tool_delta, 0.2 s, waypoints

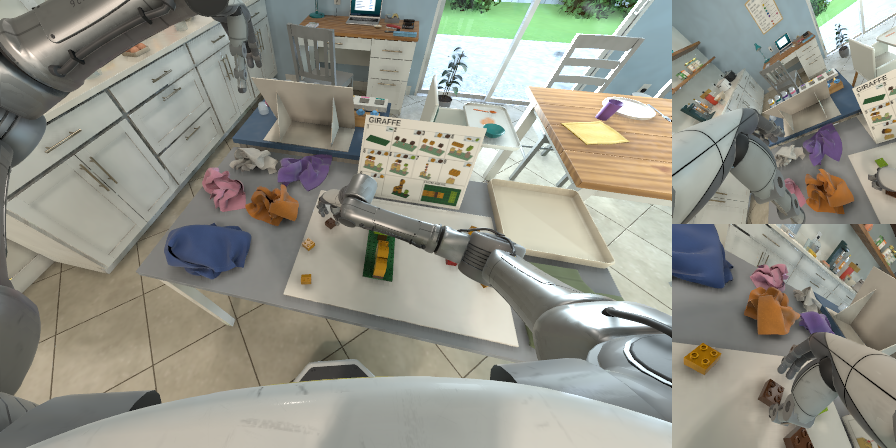R -19 672 523, 0 100 0, -70 0 71, 46, tips 13 19 134, 26 82 135, 7 82 135, -11 43 71. L -180 209 548, 0 100 0, 6 0 -100, 104, tips 9 10 133, 25 -112 135, 6 -113 135, -11 -113 131. Base. Camera 724, 0 81 59, 100 0 0

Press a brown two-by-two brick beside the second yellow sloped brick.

R500500500500500500499t500500500i500501500m500501500r500500500 L500500500 B500500500
